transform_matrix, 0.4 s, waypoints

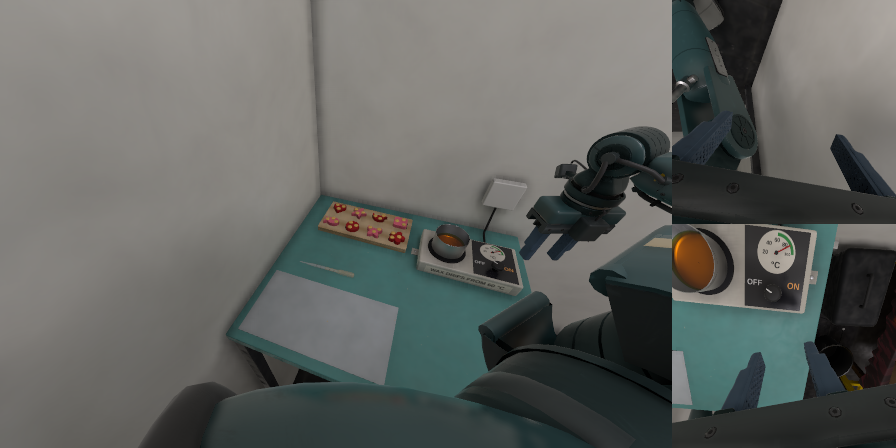R 208 -536 974, 0 0 -100, -46 -89 0, 45. L 42 291 546, 58 -4 -81, 51 79 33, 110. Base. Head -27 43. Camera 104 -37 1341, 66 -33 -68, -45 -89 0
right matrix: 0.888 -0.459 -0.001 0.208 -0.459 -0.888 0.004 -0.536 -0.003 -0.003 -1.000 0.974; gripper: 0.045
left matrix: -0.631 0.512 0.582 0.042 0.610 0.792 -0.036 0.291 -0.479 0.332 -0.812 0.546; gripper: 0.110
base: 0.000 0.000 0.000
head: -0.465 0.743

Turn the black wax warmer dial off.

right matrix: 0.888 -0.459 -0.006 0.193 -0.459 -0.888 0.008 -0.528 -0.008 -0.004 -1.000 0.987
left matrix: -0.632 0.512 0.582 0.042 0.610 0.792 -0.036 0.291 -0.479 0.332 -0.812 0.546
head: -0.463 0.740
